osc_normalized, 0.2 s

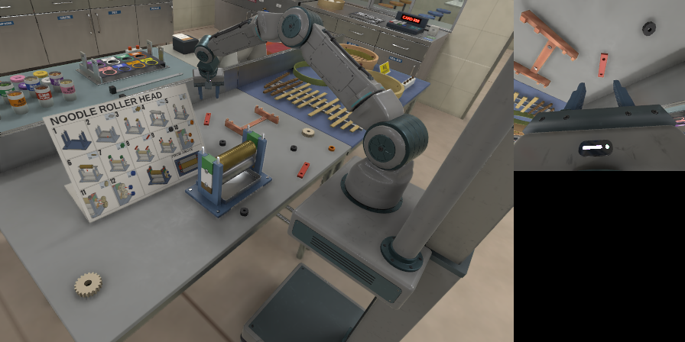R 779 -86 148, 24 -29 -93, 62 78 -8, 52. Base. Camera -50 713 717, 44 -64 -63, -76 -64 12

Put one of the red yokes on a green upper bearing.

[0.193, -0.171, -0.198, -0.030, -0.105, -0.135, 0.06, 0.000, 0.000, 0.000]
